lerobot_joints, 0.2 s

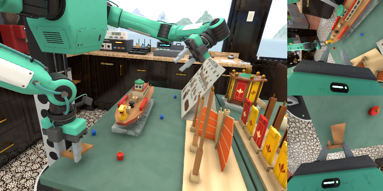R joints 77 88 -125 131 54 -56 -34, 288 -416 848, 0 0 -100, 100 -3 0, 49. L joints 75 12 -75 67 -60 99 -1, 564 -47 1078, -65 -37 -66, 57 34 -75, 38. Torso joints 731. Base. Camera 586 -742 1200, -22 91 -36, 97 25 4
{"right_j1.pos": 76.9, "right_j2.pos": 88.2, "right_j3.pos": -124.9, "right_j4.pos": 131.0, "right_j5.pos": 53.6, "right_j6.pos": -56.0, "right_j7.pos": -34.1, "right_grip.pos": 45, "left_j1.pos": 75.0, "left_j2.pos": 11.8, "left_j3.pos": -74.9, "left_j4.pos": 66.8, "left_j5.pos": -59.8, "left_j6.pos": 98.9, "left_j7.pos": -1.4, "left_grip.pos": 34, "t1.pos": 731.0, "forward.pos": 0.0, "left.pos": 0.0, "turn_left.pos": 0.0}

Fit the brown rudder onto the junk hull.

{"right_j1.pos": 80.2, "right_j2.pos": 88.8, "right_j3.pos": -120.1, "right_j4.pos": 136.1, "right_j5.pos": 56.3, "right_j6.pos": -65.7, "right_j7.pos": -41.6, "right_grip.pos": 36, "left_j1.pos": 75.0, "left_j2.pos": 11.7, "left_j3.pos": -74.9, "left_j4.pos": 66.5, "left_j5.pos": -59.8, "left_j6.pos": 99.0, "left_j7.pos": -1.6, "left_grip.pos": 34, "t1.pos": 731.1, "forward.pos": -0.1, "left.pos": 0.0, "turn_left.pos": 0.0}
